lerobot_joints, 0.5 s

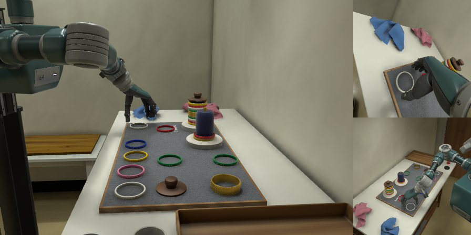R joints 93 12 -106 120 48 -56 67, 374 176 57, 3 0 -100, 56 83 1, 83, tips 15 -2 125, 21 96 125, 4 96 126, -12 97 122, -28 96 106. Torso joints 644. Camera 760 -872 361, -21 94 -27, 98 22 0
{"j1.pos": 93.0, "j2.pos": 12.1, "j3.pos": -106.3, "j4.pos": 119.9, "j5.pos": 48.1, "j6.pos": -56.4, "j7.pos": 67.3, "grip.pos": 87, "thumb_x.pos": 15.2, "thumb_y.pos": -2.4, "thumb_z.pos": 124.6, "index_x.pos": 20.9, "index_y.pos": 95.8, "index_z.pos": 125.4, "middle_x.pos": 3.8, "middle_y.pos": 95.8, "middle_z.pos": 125.5, "ring_x.pos": -12.4, "ring_y.pos": 96.6, "ring_z.pos": 121.9, "little_x.pos": -27.8, "little_y.pos": 96.4, "little_z.pos": 106.3, "t1.pos": 644.0}

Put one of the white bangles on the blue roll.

{"j1.pos": 91.2, "j2.pos": 12.5, "j3.pos": -107.4, "j4.pos": 119.4, "j5.pos": 45.7, "j6.pos": -55.9, "j7.pos": 67.4, "grip.pos": 87, "thumb_x.pos": 15.3, "thumb_y.pos": -2.4, "thumb_z.pos": 124.6, "index_x.pos": 20.8, "index_y.pos": 95.9, "index_z.pos": 125.3, "middle_x.pos": 3.9, "middle_y.pos": 96.3, "middle_z.pos": 125.5, "ring_x.pos": -12.4, "ring_y.pos": 96.2, "ring_z.pos": 121.8, "little_x.pos": -27.5, "little_y.pos": 96.1, "little_z.pos": 106.7, "t1.pos": 643.9}
